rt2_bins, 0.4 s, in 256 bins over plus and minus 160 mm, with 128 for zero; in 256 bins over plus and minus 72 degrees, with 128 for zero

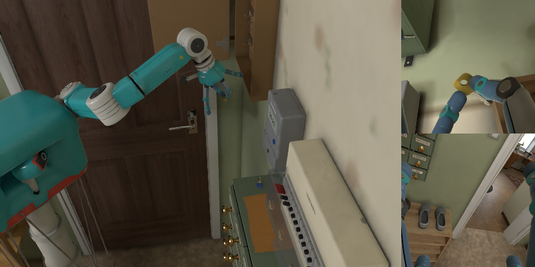R 351 -346 29, 85 49 -17, 42 -84 -34, 126, tips 0 -73 123, 72 0 123, 0 72 123, -72 0 123. L 494 516 251, 27 33 -90, -96 20 -21, 9, tips 0 11 124, 79 0 120, 0 -12 124, -85 0 118. Camera 1070 -272 924, -50 57 -65, 78 62 -5

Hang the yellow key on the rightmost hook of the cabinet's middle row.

0 128 128 128 128 128 128 0 128 128 128 128 128 128 128 128 128 128 128 128 112 150 176 128 100 159 255 128 128 128 128 128 128 128 128 128 128 128 128
